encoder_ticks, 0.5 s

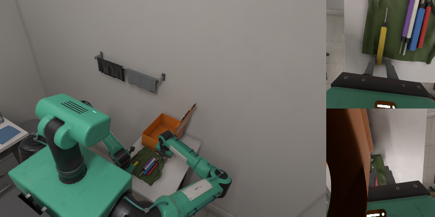R joints 74 27 -91 95 72 -82 69, 589 -80 56, 6 1 -100, 1 -100 -1, 26. L joints 77 26 -112 126 -130 80 -77, 408 62 21, 25 0 -97, -9 -100 -2, 32. Torso joints 654. Base. Camera -138 -368 1063, 72 33 -61, 49 -87 10
2892,2360,1015,3131,2863,1120,2831,26,2924,2347,779,3476,565,2957,1169,32,654,0,0,2048

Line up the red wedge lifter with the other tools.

2889,2353,1018,3133,2881,1105,2836,26,2954,2365,807,3517,600,2980,1184,35,654,0,0,2048
